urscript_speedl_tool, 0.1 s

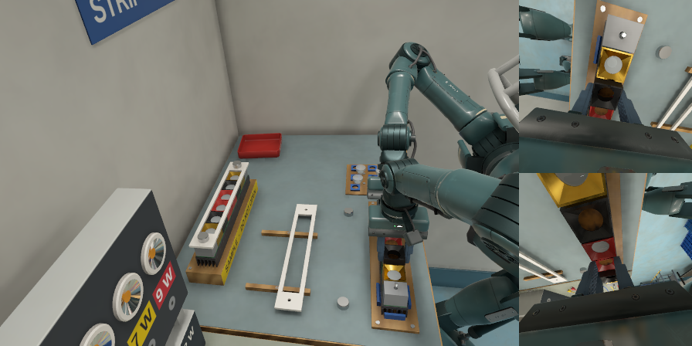R 223 626 642, -11 86 -50, 98 1 -21, 30. L 211 638 580, 0 100 0, -98 0 22, 42. Base. Camera 715, -7 56 83, 99 12 0

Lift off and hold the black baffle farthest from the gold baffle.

speedl(in_tool([0.000, 0.000, 0.000, 0.00, 0.00, 0.00]), a=5) # right
rq_move(185) # right
speedl(in_tool([0.004, 0.001, 0.005, 0.00, 0.00, 0.00]), a=5) # left
rq_move(181) # left
set_base([0.000, 0.000, 0.00])
